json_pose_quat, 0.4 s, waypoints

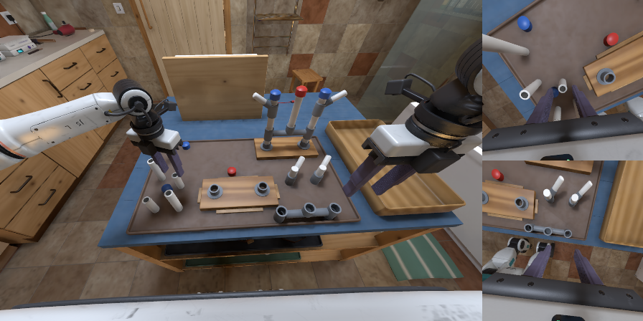R 322 -286 223, 0 0 -100, 3 -100 0, 59. L 476 218 109, 0 0 -100, -32 -95 0, 49. Base. Head -2 50. Camera 147 -2 543, 64 -2 -77, -3 -100 0
{"right": {"position": [0.322, -0.286, 0.223], "rotation": [0.000, -1.000, -0.013, 0.000], "gripper": 0.059}, "left": {"position": [0.476, 0.218, 0.109], "rotation": [0.002, -0.987, 0.161, 0.002], "gripper": 0.049}, "base": [0.000, 0.000, 0.000], "head": [-0.033, 0.872]}

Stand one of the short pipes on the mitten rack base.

{"left": {"position": [0.476, 0.218, 0.054], "rotation": [0.001, -0.987, 0.160, 0.001]}}
